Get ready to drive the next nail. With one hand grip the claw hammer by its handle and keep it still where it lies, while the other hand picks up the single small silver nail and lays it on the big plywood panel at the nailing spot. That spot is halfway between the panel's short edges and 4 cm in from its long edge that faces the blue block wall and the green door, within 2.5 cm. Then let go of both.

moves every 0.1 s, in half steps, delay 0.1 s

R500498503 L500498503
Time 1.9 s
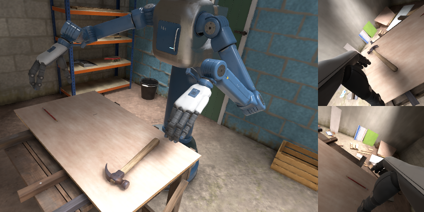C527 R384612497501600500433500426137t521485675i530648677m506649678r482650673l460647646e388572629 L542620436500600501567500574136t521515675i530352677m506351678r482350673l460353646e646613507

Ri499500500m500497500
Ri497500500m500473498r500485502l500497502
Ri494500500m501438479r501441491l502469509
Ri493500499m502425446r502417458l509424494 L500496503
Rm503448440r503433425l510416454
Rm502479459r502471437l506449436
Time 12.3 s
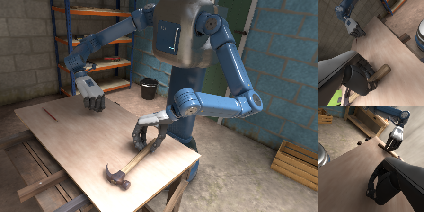C527 R435647498500600500580500441000t525557654i527575656m509564589r486561579l469559572e396583621 L510645432490598482586500450023t521457676i530412678m506414677r482417673l461414655e628604484

Rt500501499i500499499m500499506r500498504l501498504
Rr500499503l501499503
R510498503t500502499i500498499m500500503r500500503l501500502
R522496504t500501500i500499500m500500502
R545496503r500500501
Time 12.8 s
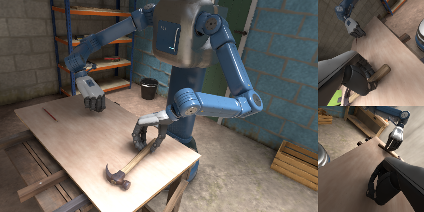C527 R436647498500600500580500441000t524557654i526576656m509563596r486559585l470557577e396583621 L510645432490598482586500450023t522457676i530412678m506414677r482417673l461414655e628604484

R563494502l500500501 Li500510497m500503500
R583492502t500502499
R590492502t501504498i501497498l501500500e512508477
R598494503t501504499i501497499m500501496r499501496l501501497
R599496504t500502500i500499500m500500498r499501497l501501498
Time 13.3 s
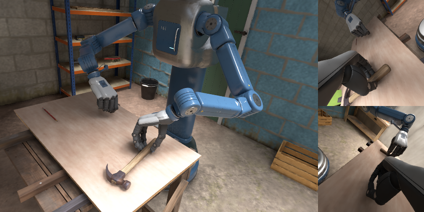C527 R454646498500600501580500440000t524558654i527576656m509563596r486559586l470557578e398586618 L510645432490598482586500450023t522457676i530412678m506414678r482417673l461414655e628604484

R598500503t500501500m500499500r500500499l501500500
R596504502m500499502r500499502
R588508503m500500502
R575510503l500500501
R555512503r500500501
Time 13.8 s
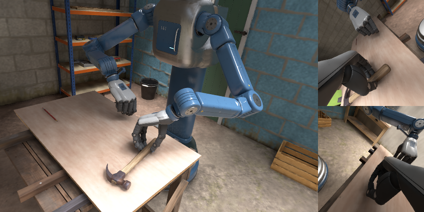C527 R477647497500600501580501441000t524558654i526576657m510562596r486559585l470557577e403590611 L510645432490598482586500450023t522457676i530412678m506414678r482417673l461414655e628604484

R540518503
R520516503
R510514503500500500500
R503508502504500505500 Lt499486497m500503499
R504506501508500513500m500500501
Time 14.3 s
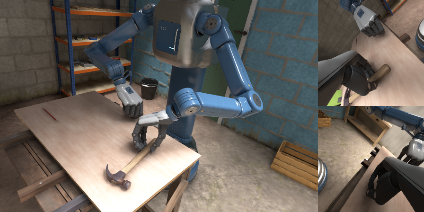C527 R485651498500600501580501441000t524558654i526576657m510562596r486559586l469558577e407594608 L510645432490598482586500450023t522457676i530412678m506414678r482417673l461414655e628604484

R504502498513500520500
R504502498516502522500
R504500498515500524500
R503500500514500521500
R502500501508500513500
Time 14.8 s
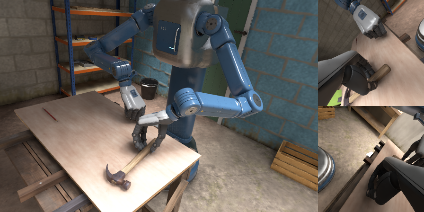C527 R485652497485598512579519441000t524558654i526576656m510562597r486559586l469558577e410590597 L510645432490598482586500450023t522457677i530412678m506414678r482417673l461414655e628604484

hold
hold
hold
R498502503t500500499i500500499r500500501l501499501
Rt500496500i499504500m500500503r500500503l501499503
Rt500492501i499509501l501498506
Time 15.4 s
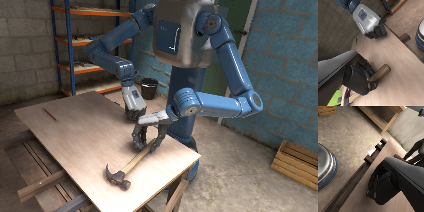C527 R485652497480597515578525442000t524558654i526576656m510562597r486559586l469557578e411588593 L510645432490598482586500450023t521457677i530412678m506414678r482417673l461414655e628604484

Rt500491501i498510501m499500503r500500503l500499506
Rt500494500i498511502m499500503r500500503l500500503
Ri498509503m500500503r500500503l500500502
R500502503502500501500i499508503m500500503
Ri499508503m500500503r500499502l501500500
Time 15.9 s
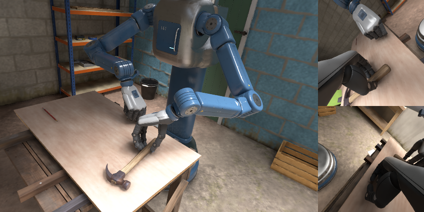C527 R485652497480597515578525442004t524548655i526583655m509562602r486559592l469555585e411588593 L510645432490598482586500450023t521457677i530412678m506414678r482417673l461414655e628604484

R500500503m500500503
R500494503
R500480503r500499501e494486491
R500462503i498504503
R496440505i500499500
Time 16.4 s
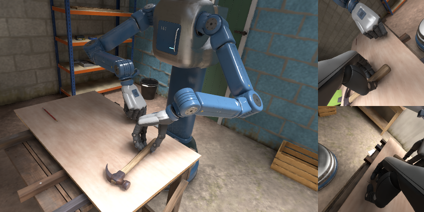C527 R485650498479597516578526442008t524548654i525591658m509562606r486557594l470556585e410587592 L510645432490598482586500450023t521457677i530412678m506414678r482417673l461414655e628605484

R490424510i500496499
R484416515i501496498
R479420522
R478436523
R480458520
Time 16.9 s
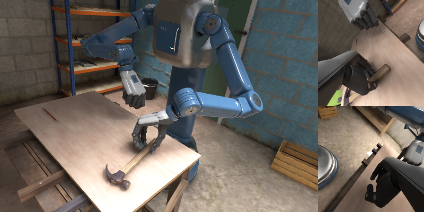C527 R482631500479597515578526442006t524548655i525587657m509562606r486557594l470556585e405579593 L510645432490598482586500450023t521457677i530412678m506414678r482417673l461414655e628605484

R486478512
R495490506
hold
R500500503
hold
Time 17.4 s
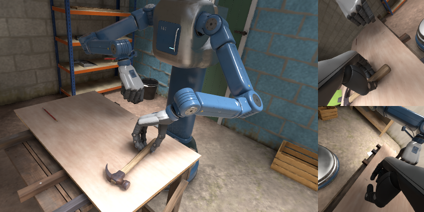C527 R479627503479597516578526442006t524548655i525587657m509562606r486557594l470556585e403577594 L510645432490598482586500450023t521457677i530412678m506414678r482417673l461414655e628605484

Lt500490497i499508498m500502499
Lt500496499i500503499m500501499
Lt500501500i500499500m500499500
Lr500499500l500499500
Li500499500m500499500r500498500l500498500
Lt500501500i500499500m500499500r500498500l500498500
Lt500503500i500497500m500496500r500496500l500496500
Lt500506500i500493500m500491501r500492500l500492500
Lt500508500i500491500m500489501r500489500l501488500
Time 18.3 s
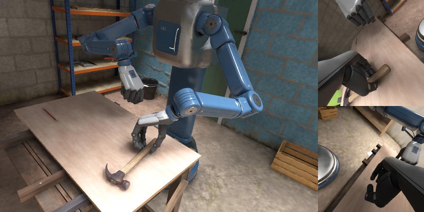C527 R479628502479597516578526443006t524548655i525587657m509562606r486557594l470556585e403577594 L510645432490598482586500449030t521461677i530408678m506410678r482413673l461410655e628605484

Lt500509500i500490500m500490500r500488500l501487500
Lm500493500r500489500l500489500
hold
hold
hold
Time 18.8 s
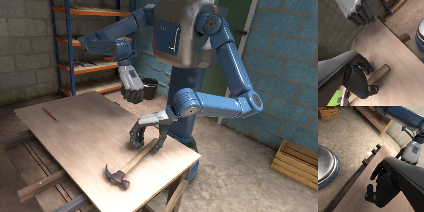C527 R479627502479597516578526443006t524548655i525587657m509562606r486557594l470556585e403577594 L510645432490598482586500449052t521470677i530397678m505397678r482397673l461394655e628605484

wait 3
L500490503
L500480503
L502462501
L503446502
L510426503
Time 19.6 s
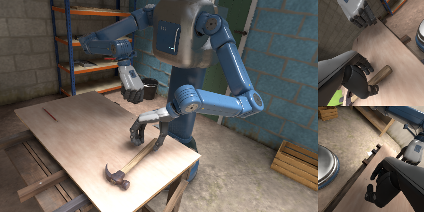C527 R479628502479597516578526443006t524548655i525587657m509562606r486557594l470556585e403577594 L510640432490598482586500450052t521470677i530397678m505397678r482397673l461394655e628604483

L518412503e500476480
L527408500
L533418499
L530442500
L522464501
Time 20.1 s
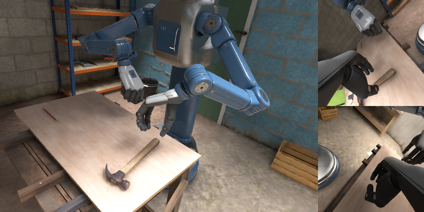C527 R479628503479597516578526443006t524548655i525587657m509562606r486557594l470556585e403576594 L516620431489598482586500450052t521470677i530397678m505397678r482397673l461394655e632597479

L510484503
hold
hold
L500498503
hold
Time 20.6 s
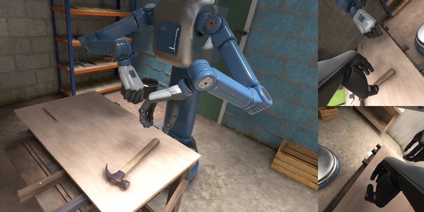C527 R479628502479597516578526443006t524548655i525587657m509562606r486557594l470556585e403576594 L517618431490598482586500450052t521470677i530397678m505397678r482397673l461394655e634595478

hold
L500498503
hold
hold
hold
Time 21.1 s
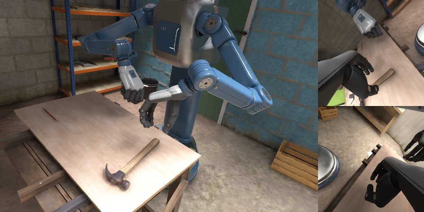C527 R479628502479597516578526443006t524548655i525587657m509562606r486557594l470556585e403576594 L518618431490598482586500450052t521470677i530397678m505397678r482397673l461394655e634595478

hold
hold
hold
hold
hold
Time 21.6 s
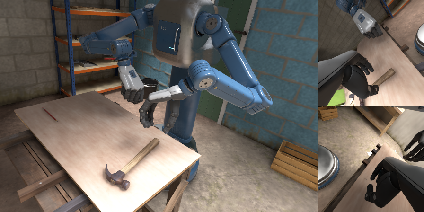C527 R479628502479597516578526443006t524548655i525587657m509562606r486557594l470556585e403576594 L518618431490598482586500450052t521470677i530397678m505397678r482397673l461394655e634595478

done
